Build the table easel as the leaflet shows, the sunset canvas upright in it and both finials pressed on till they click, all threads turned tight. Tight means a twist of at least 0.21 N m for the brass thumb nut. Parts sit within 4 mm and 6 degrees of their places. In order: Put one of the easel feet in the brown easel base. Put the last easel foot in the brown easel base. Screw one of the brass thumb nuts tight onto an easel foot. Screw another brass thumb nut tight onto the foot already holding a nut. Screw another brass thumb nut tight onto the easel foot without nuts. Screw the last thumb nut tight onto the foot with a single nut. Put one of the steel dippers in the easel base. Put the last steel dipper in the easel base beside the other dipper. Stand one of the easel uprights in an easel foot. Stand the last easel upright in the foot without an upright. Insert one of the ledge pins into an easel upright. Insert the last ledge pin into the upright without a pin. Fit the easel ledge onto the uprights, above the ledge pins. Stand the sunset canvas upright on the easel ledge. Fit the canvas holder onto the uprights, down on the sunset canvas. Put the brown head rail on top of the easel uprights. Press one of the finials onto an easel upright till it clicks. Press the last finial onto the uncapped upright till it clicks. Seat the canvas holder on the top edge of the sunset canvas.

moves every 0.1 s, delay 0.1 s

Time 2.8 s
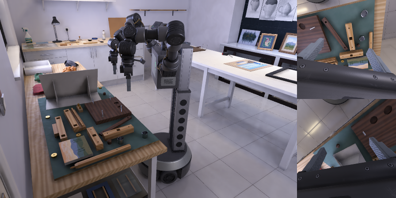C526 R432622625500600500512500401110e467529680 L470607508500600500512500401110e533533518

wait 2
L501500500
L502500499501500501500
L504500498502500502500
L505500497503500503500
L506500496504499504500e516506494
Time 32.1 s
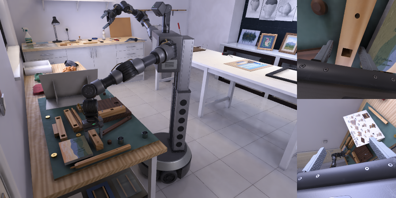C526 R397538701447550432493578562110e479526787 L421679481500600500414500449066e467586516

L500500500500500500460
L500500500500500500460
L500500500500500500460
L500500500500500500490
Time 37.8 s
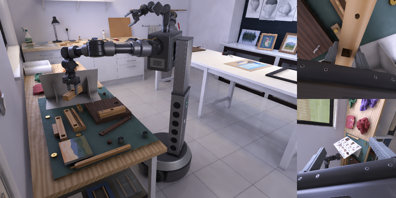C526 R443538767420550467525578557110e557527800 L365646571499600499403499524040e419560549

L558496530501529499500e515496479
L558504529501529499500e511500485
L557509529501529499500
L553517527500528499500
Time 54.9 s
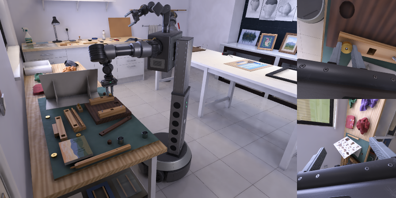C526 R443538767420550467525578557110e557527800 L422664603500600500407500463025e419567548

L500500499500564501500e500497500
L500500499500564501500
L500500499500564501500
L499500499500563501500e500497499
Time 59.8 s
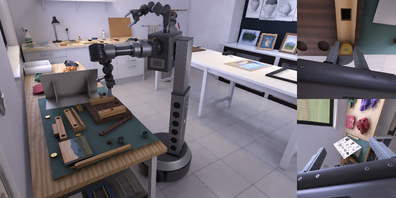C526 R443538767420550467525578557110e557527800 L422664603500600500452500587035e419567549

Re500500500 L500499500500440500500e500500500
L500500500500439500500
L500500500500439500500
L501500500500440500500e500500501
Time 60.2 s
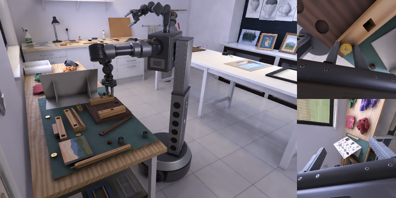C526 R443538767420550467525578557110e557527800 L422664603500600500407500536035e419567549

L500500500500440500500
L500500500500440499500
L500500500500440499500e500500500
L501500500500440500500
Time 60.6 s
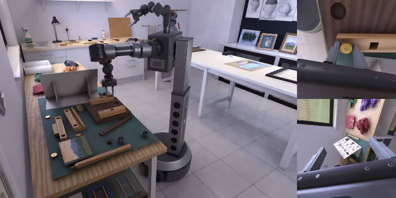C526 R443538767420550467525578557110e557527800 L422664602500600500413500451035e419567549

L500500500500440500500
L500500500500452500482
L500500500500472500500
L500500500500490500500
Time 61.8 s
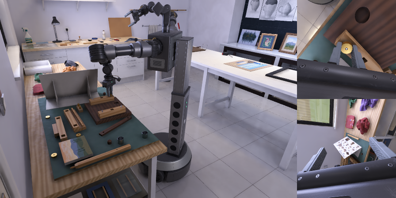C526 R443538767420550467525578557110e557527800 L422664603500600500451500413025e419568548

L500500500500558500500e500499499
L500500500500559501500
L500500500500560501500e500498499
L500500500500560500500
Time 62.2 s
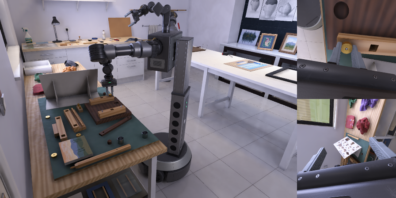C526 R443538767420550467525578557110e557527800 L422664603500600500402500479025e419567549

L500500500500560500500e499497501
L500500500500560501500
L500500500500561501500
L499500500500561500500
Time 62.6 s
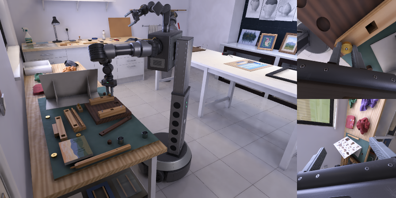C526 R443538767420550467525578557110e557526800 L423664603500600500416500555025e419567549

L499500500501560500500e501499499
L499500500501560501500
L499500500501560501500
L499500500500560501500e500499499
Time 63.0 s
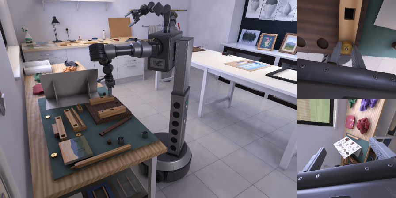C526 R443538767420550467525578557110e557527800 L423664603501600500479500598025e419567549

L499500500501561501500
L499500500501561501500e500496501
L499500500501561501500
L499500501501560501500
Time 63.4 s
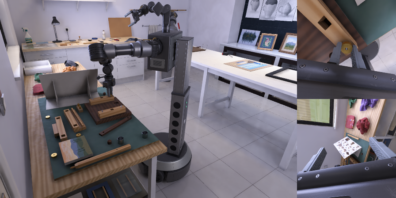C526 R443538767420550467525578557110e557526800 L423664602500600500556500583025e419566549

L499500501501559501500
L499500501501560500500
L499500501501560500500e501499498
L499500501501560500500
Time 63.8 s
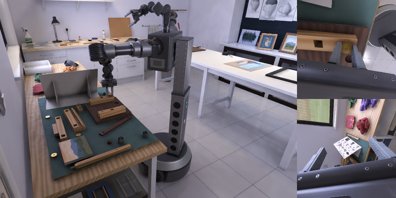C526 R443538767420550467525578557110e557527800 L423664602500600500598500520025e419566549

L500500501501561500500
L500500501501560500500e500499501
L500500501501561500500
L500500501501561500500
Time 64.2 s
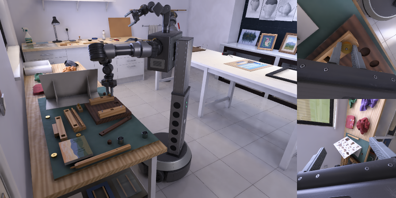C526 R443537767420550467525578557110e557526800 L422664602500600500583500445025e419566550

L500500501501561500500
L500500501501549500500e500498501
L500500501501527500500
hold
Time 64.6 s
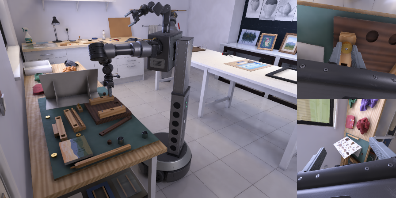C526 R443538767420550467525578557110e557526800 L422664602500600500535500406025e418565550

hold
hold
L500500501500500500510
hold
hold
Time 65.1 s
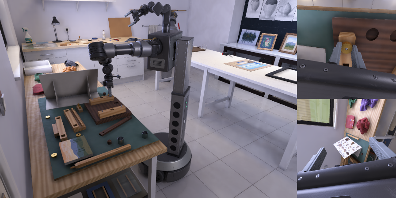C526 R443538767420550467525578557110e557526800 L422664603500600500534500406035e418565550

hold
L501500499501496500500
L501500499501478500500
L500500499500458500500
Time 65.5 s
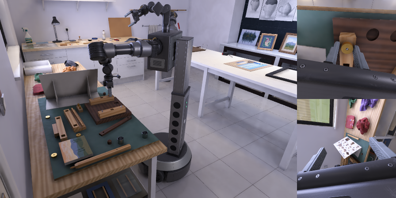C526 R443538767420550467525578557110e557526800 L422664603500600500535500406035e418565550

L500500500500444500500
L500500500500440500500e500501501
L500500500500440500500
L500500500500440499500
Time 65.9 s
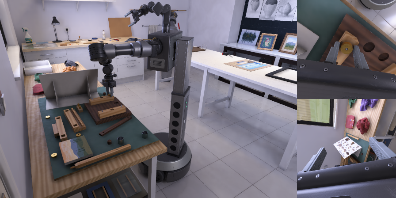C526 R443538767420550467526578557110e557527800 L422664603500600500588500453035e419566549

L501500500500439499500e500500500
L500500500500439500500
L500500500500440500500
L500500500500440500500e500500500
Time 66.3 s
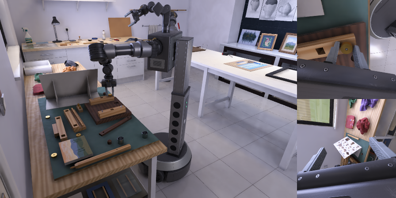C526 R443538767420550467525578557110e557527800 L422664603500600500598500521035e419566549

L500500500500439500500
L500499500500440500500
L500500500500439500500
Re500500499 L500500500500440499500e500499500
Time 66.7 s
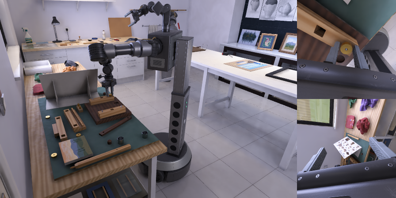C526 R443538767420550467525578557110e557526800 L422664603500600500555500584035e419567549

L500500500500440499500
L500500500500439500500
L501500500500440500500
Re500500499 L500500500500440500500e500499500
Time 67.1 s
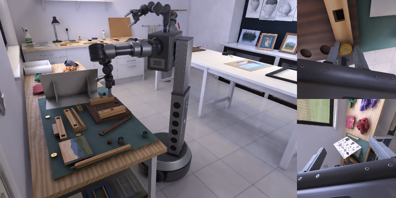C526 R443538767420550467525578557110e557526800 L422664603500600500470500595035e419567549

L500500500500440500500
L500500500500440499500
L500500500500439499500
L500500500500439499500e500499501
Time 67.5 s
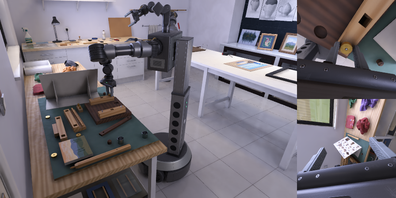C526 R443538767420550467525578557110e557526800 L422664603500600500416500554035e419567549

Re498503501 L500500500500440500500
L500499500500440500500
L500500500500440500500
L500499500500440499500e500499501
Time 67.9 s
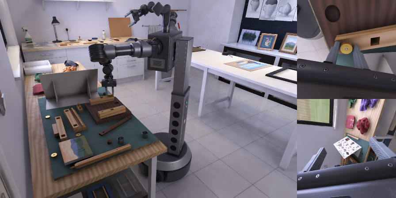C526 R443538767420550467526578557110e557527800 L422664602500600500402500478035e419568549

L501500500500440499500
L500500500500443500482
L500500500500462500500
L500500500500482500500
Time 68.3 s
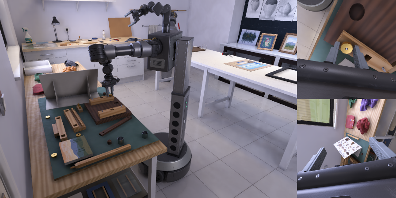C526 R443538767420550467525578557110e557527800 L422664603500600500452500412035e419568549

hold
hold
hold
L500500500500504500500
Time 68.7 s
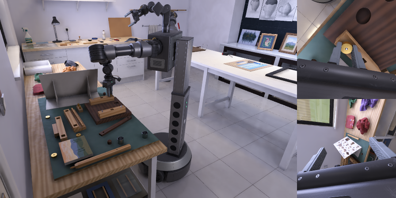C526 R443538767420550467525578557110e557527800 L422664603500600500459500409025e419568548

L500500500500522500500e500496499
L500500500500543500500
L500500500500557500500
L500500500500560500500
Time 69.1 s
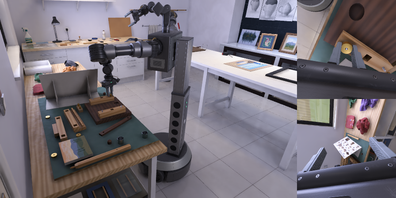C526 R443538767420550467525578557110e557527800 L422664603500600500423500436025e419568549

L500500500500560500500e500499499
L500500500500560501500
L500500500500560501500e500498499
L500500500500560501500
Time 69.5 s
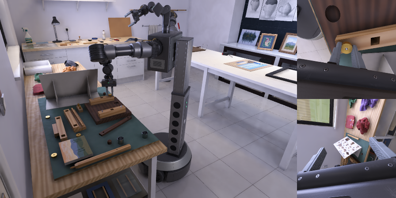C526 R443538767420550467525578557110e557527800 L422664603500600500400500508025e419568549

L500500500500561501500
L500500500500561501500e500498499
L499500500501560501500
L499500500501560501500
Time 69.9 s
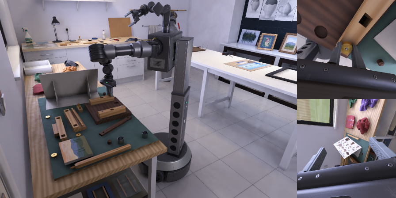C526 R443538767420550467525578557110e557527800 L423664603500600500429500570025e419567549

L499500500501560501500e501498498
L499500500501560501500
L499500500501560501500
L499500500501560501500
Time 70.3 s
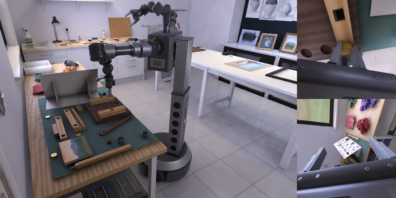C526 R443538767420550467525578557110e557527800 L423664602501600500509500600025e419567549

L499500500501560501500e501499499
L499500500501560501500
L499500501501560501500
L499500501501561500500
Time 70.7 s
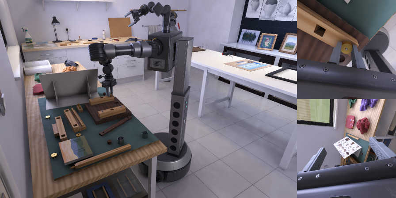C526 R443538767420550467525578557110e557527800 L423664602500600500577500564025e419567549

L499499501501561500500e500498501
L499499501501561501500
L500499501501560500500
L500499501501560500500
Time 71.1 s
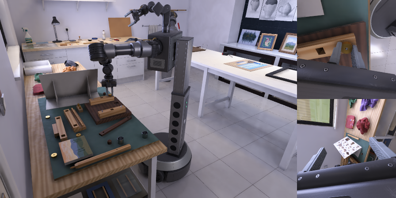C526 R443538767420550467525578557110e557527800 L422664602500600500600500500025e419566549

L500499501501560500500e500497501
L500499501501560500500
L500499501501560500500
L500499501501556501500
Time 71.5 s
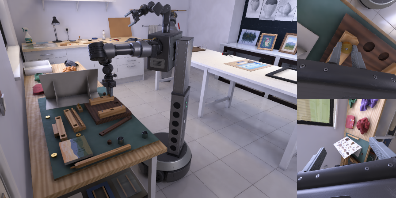C526 R443538767420550467525578557110e557527800 L422664602500600500564500423025e419566550

L500499501501539500500
hold
L500499501500504500500
hold
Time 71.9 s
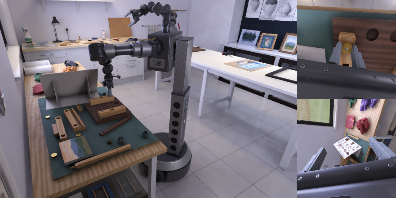C526 R443538767420550467525578557110e557527800 L422664602500600500534500406025e419566549

hold
L500499500500500500490
hold
hold
L500499500500500500510
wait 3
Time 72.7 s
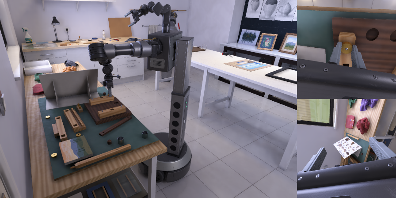C526 R443538767420550467525578557110e557527800 L422664602500600500534500406026e419566549

L501500500
hold
L500500500500488500500
L500500500500467500500e500498500
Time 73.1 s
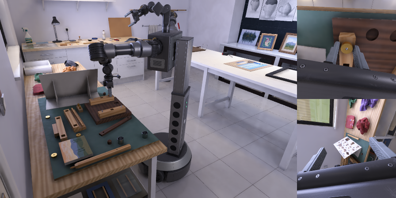C526 R443538767420550467525578557110e557527800 L422664603500600500537500407035e419566549

L500500500500449500500
L500500500500441500500
L500500500500440500500e501501498
L500500500500440500500
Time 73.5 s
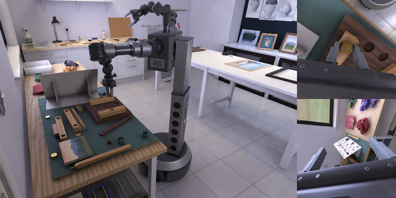C526 R443538767420550467525578557110e557527800 L422664603500600500584500445035e419566549

L500500500500440500500
L501500500500440500500e500499500
L500500500500440500500
L500499500500440500500
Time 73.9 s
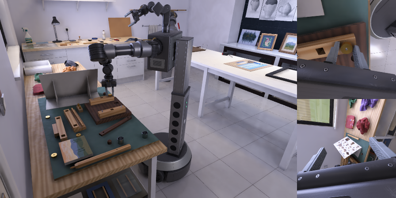C526 R443538767420550467525578557110e557527800 L422664603500600500598500520035e419567549

L500500500500440500500
L500500500500440500500e501500500
L500500500500440500500
L500500500500440500500
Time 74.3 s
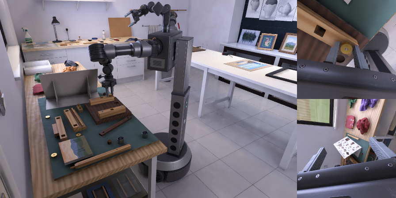C526 R443538767420550467525578557110e557527800 L422664603500600500546500589035e419567549

Re500500500 L500499500500439500500e500499500
L500500500500440499500
L500500500500440499500
Re500500500 L500500500500440500500e500500499
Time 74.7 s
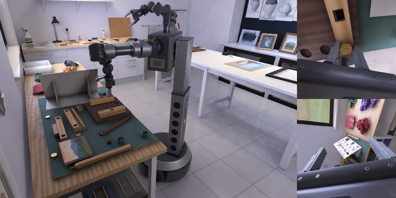C526 R443538767420550467525578557110e557527800 L422664603500600500469500595035e419567549

L501500500500440500500
L500500500500440500500
Re501500500 L500500500500440499500e500500500
L500500500500440500500
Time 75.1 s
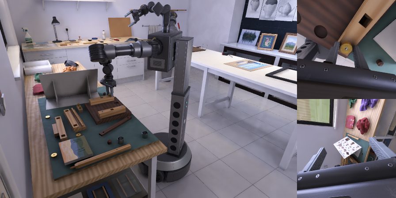C526 R443538767420550467525578557110e557527800 L422664603500600500416500554035e419567549

L500500500500440500500
L501500500500440500500e501500500
L500500500500440499500
L500500500500440499500
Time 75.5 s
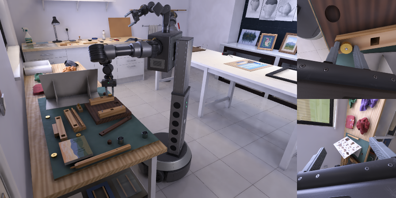C526 R443538767420550467526578557110e557527800 L422664603500600500405500468035e419568549

Re500500501 L500499500500441500500e500499499
L500500500500440500500
L500500500500451500482
L500500500500472500500
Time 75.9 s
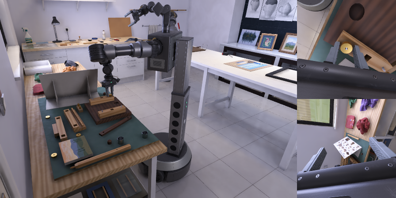C526 R443538767420550467525578557110e557527800 L422664603500600500446500416035e419567549

hold
hold
hold
hold
L501500500500512500500
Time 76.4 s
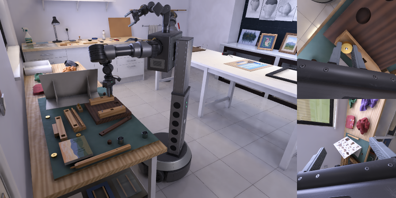C526 R443538767420550467525578557110e557527800 L422664603500600500459500409025e419568549

L501500500500533500500e500498499
L500500500500551500500
L500500500500559500500
L500500500500560500500e500498499
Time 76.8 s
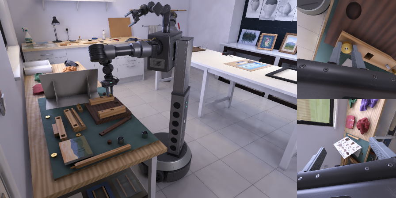C526 R443538767420550467525578557110e557527800 L422664603500600500417500444025e419568549

L500500500500560500500
L500500499500560500500
L500500499500560500500e500498500
L500500499500560500500
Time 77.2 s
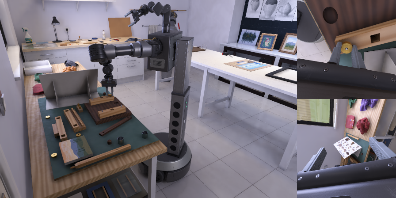C526 R443538767420550467525578557110e557527800 L423664603500600500402500518025e419567549

L500500499500560501500
L499500499500560501500
L499500500500561501500e500499499
L499500500500561501500
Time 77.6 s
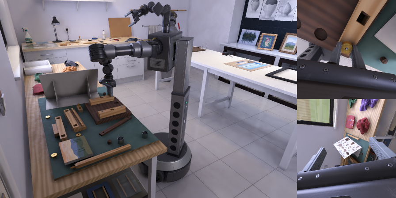C526 R443538767420550467525578557110e557527800 L423664603500600500435500576025e419567549

L499500500500561501500
L499500500501560501500e500496501
L499499500501560501500
L499499500501561501500
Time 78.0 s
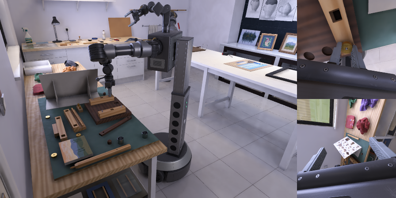C526 R443538767420550467525578557110e557527800 L423664602501600500509500600025e419567549

L499499500501560501500
L499499501501560501500
L499499501501560501500
L499499501501560500500e500497501
